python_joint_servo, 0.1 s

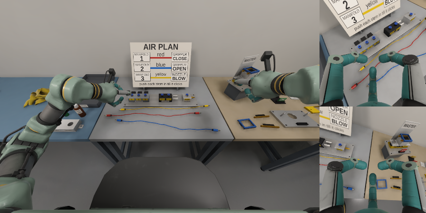R joints 58 69 -27 140 -165 119 -61, 481 -360 253, 81 -9 -58, -21 -97 -14, 28, tips 0 -23 132, 18 11 133, -18 11 133. L joints 49 45 -30 131 -156 103 -70, 527 181 166, 66 -39 -64, -25 -92 30, 29, tips 0 24 133, 19 -11 132, -19 -11 133. Torso joints 330. Base. Head 0 46. Camera 105 -1 516, 69 0 -72, 0 -100 0
right.servo_j([1.010, 1.201, -0.480, 2.444, -2.872, 2.071, -1.072])
right.gripper.move(0.028)
right.move_thumb(0.000, -0.023, 0.132)
right.move_index(0.018, 0.011, 0.133)
right.move_middle(-0.018, 0.011, 0.133)
left.servo_j([0.851, 0.793, -0.519, 2.284, -2.726, 1.797, -1.220])
left.gripper.move(0.029)
left.move_thumb(0.000, 0.024, 0.133)
left.move_index(0.019, -0.011, 0.132)
left.move_middle(-0.019, -0.011, 0.133)
torso.move(0.330)
base.move(0.000, 0.000, 0.000)
head.move(0.001, 0.803)

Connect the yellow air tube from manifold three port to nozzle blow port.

right.servo_j([1.278, 1.187, -0.872, 2.392, -2.890, 2.060, -0.916])
right.gripper.move(0.020)
right.move_thumb(0.000, -0.019, 0.130)
right.move_index(0.013, 0.008, 0.130)
right.move_middle(-0.014, 0.008, 0.130)
left.servo_j([0.929, 0.799, -0.641, 2.277, -2.827, 1.889, -1.106])
left.gripper.move(0.023)
left.move_thumb(0.000, 0.020, 0.131)
left.move_index(0.015, -0.009, 0.130)
left.move_middle(-0.015, -0.009, 0.131)
